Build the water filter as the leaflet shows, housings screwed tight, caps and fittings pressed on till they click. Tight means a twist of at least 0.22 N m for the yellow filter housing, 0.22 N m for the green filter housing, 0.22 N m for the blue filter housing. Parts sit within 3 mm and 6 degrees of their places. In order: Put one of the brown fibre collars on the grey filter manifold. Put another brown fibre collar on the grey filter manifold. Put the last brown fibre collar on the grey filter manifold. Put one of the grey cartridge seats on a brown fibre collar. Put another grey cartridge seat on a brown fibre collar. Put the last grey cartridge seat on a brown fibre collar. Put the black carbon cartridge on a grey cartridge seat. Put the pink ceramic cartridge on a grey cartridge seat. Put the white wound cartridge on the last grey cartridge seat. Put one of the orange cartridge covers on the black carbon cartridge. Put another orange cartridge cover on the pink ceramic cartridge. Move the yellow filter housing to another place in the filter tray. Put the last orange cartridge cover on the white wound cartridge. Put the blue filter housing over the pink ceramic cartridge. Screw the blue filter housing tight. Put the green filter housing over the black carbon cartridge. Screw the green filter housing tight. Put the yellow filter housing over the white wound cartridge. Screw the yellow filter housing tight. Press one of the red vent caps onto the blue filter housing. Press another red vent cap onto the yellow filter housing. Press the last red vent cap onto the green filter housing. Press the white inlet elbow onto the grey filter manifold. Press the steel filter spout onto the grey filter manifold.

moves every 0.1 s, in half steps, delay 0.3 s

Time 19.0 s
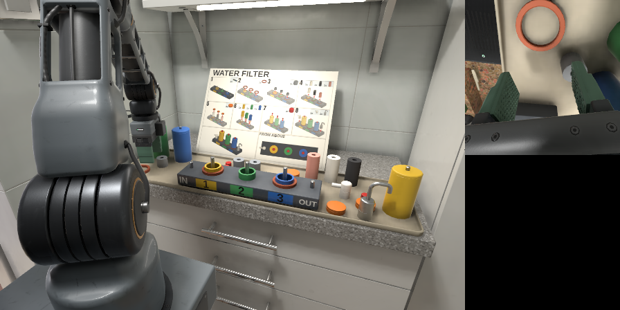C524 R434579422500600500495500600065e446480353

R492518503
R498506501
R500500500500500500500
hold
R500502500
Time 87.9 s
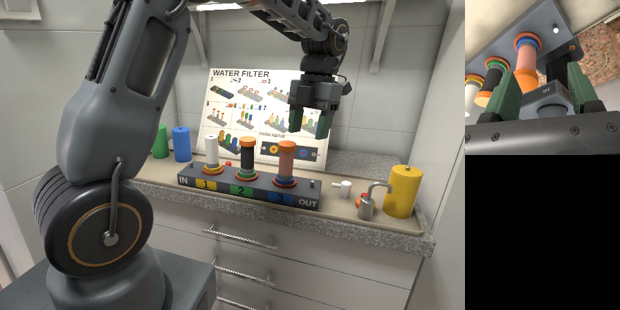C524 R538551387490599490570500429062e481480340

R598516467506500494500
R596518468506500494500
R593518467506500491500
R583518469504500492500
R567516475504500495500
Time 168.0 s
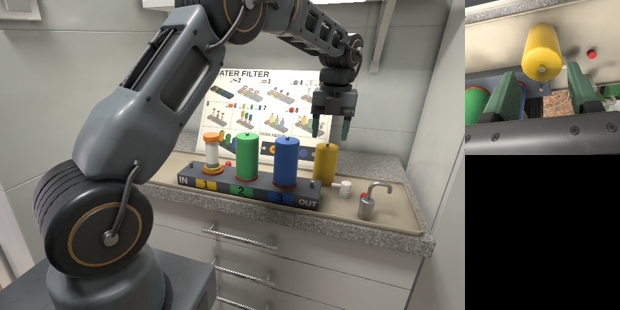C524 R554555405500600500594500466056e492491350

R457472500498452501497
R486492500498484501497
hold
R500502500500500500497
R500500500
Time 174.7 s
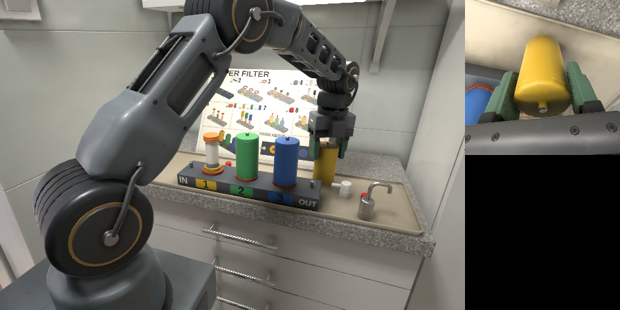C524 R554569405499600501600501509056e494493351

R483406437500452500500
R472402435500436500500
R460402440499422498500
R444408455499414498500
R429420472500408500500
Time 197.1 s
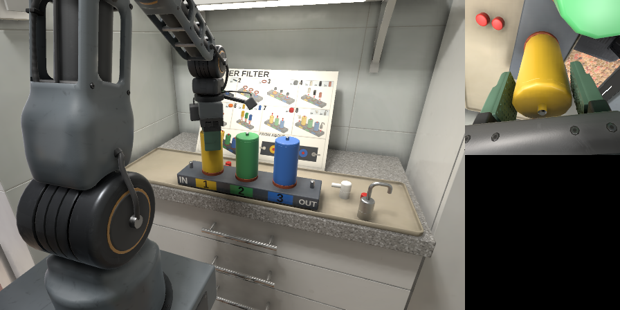C524 R481563405500600500518500402062e458473334

hold
R500500500500500500497
hold
R500500500500500500497
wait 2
R500500500500508500500
R500500500500546500500
R500500500500588500500
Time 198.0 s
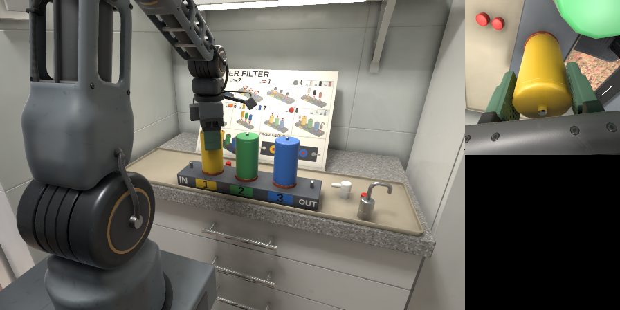C524 R481563405500600500518500402055e458473334

R500500500500612500500
R500500500500616500500
R500500500500616500500
R500500500498614501500
R500500500498612501500
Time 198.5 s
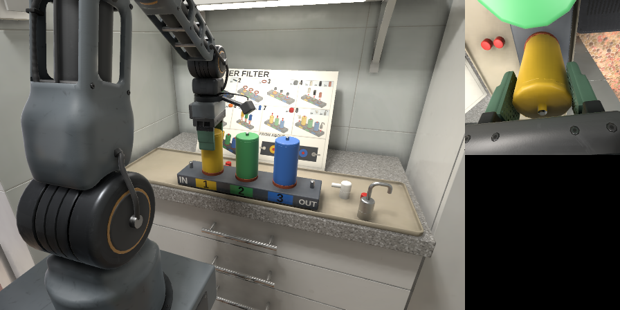C524 R481563405500600500456500410055e458473334

R500500500500604500500
R499500498501582502500
R499500498501558502500
R499500498498534501500
R499500498498514501500
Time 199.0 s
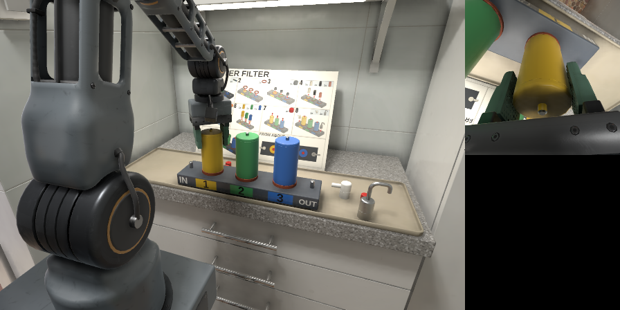C524 R481563405500600500401500485056e458473334

hold
hold
R500500500500502500510
hold
hold
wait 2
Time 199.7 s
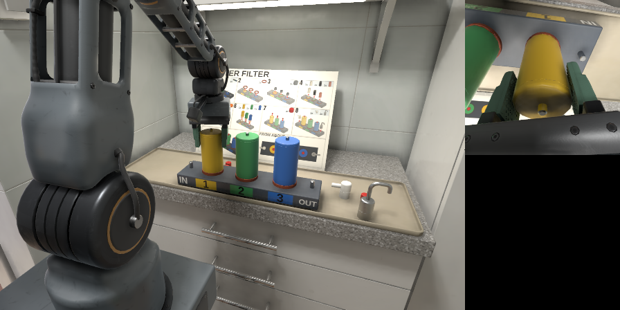C524 R481563405500600500400500504055e458473334

hold
R500498500500484500500
R500498500500454500500
R500500500500430500500
R500500500500424500500
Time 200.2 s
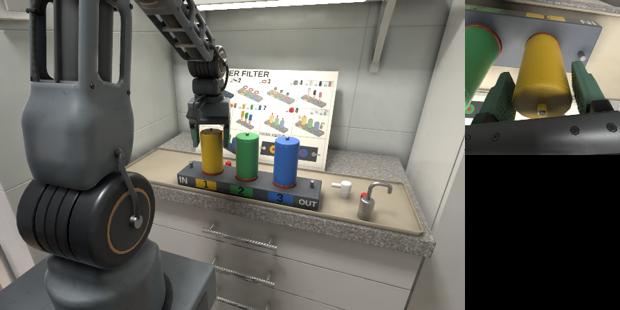C524 R481563405500600500400500501065e458473334

R500500500500440500497
R500500500500470500500
hold
hold
R500500500500500500497
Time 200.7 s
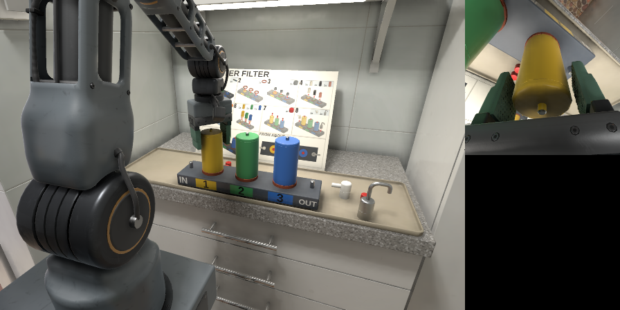C524 R481563405500600500413500451065e458473334

hold
R500500500500500500497
hold
R500500500500500500497
hold
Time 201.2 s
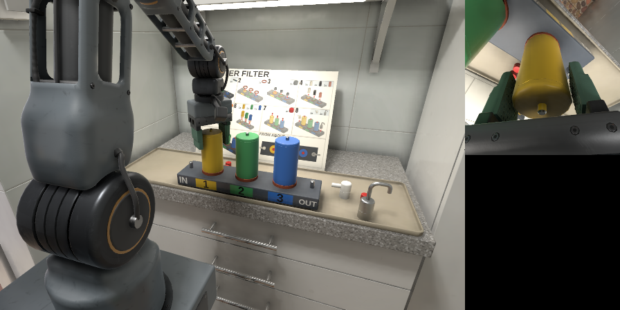C524 R481563405500600500413500451057e458473334

R500500500500500500497
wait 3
R500500500500520500496
R500500500500540500500
R500500500500542500500
R499500498500532500500
R499500498500518500500
hold
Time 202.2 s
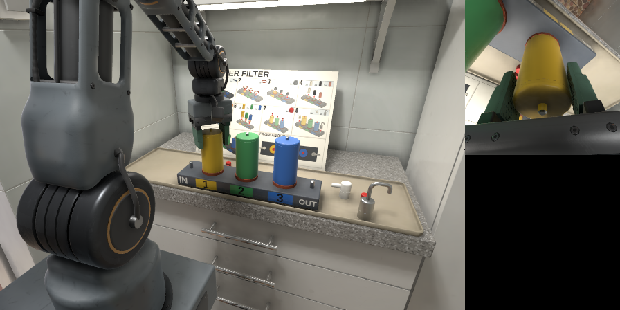C524 R481563405500600500406500465056e458473334

R499500498500506500506
hold
hold
hold
hold
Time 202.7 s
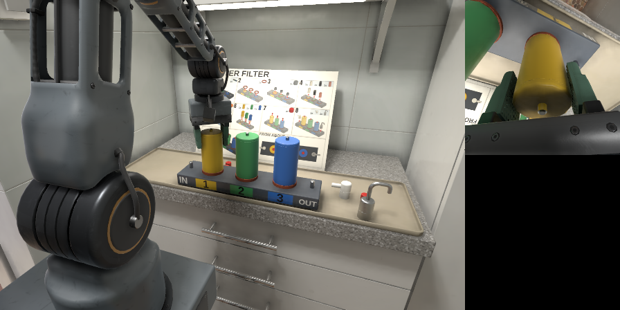C524 R481563405500600500403500474055e458473334

hold
R499500498500502500510
R499500498500502500508
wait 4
R501490502
R501472502
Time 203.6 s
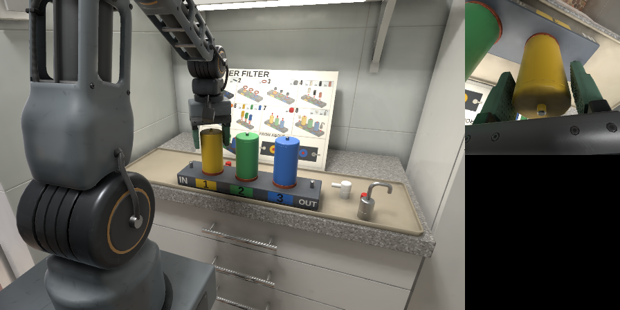C524 R480563405500600500403500475063e458473334

R500448500
R499426498
R520426494500496500467
R556446487500490500500
R587474479498484501500
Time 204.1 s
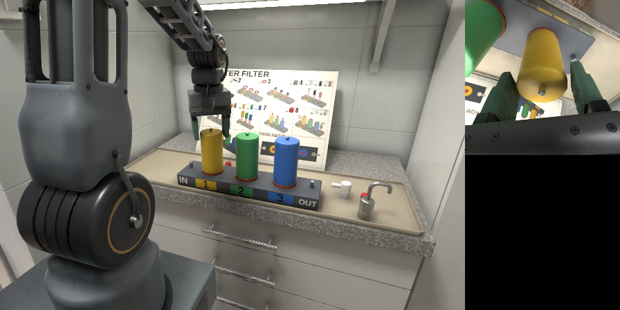C524 R481555405500600500403500475063e457472332

R599494476498482501500
R603506475500480500500
R608508475500480500500
R608508475499478498500
R607508473499478498500
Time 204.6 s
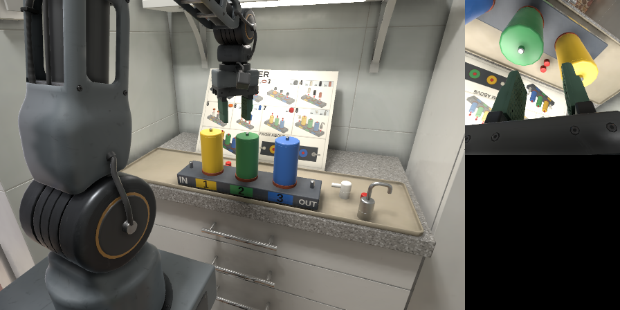C524 R498546401499600500407499464040e459472329

R607510473501480497500
R608510475501480497500
R608508475499480498500
R606508476500480500500
R606508476500480500500
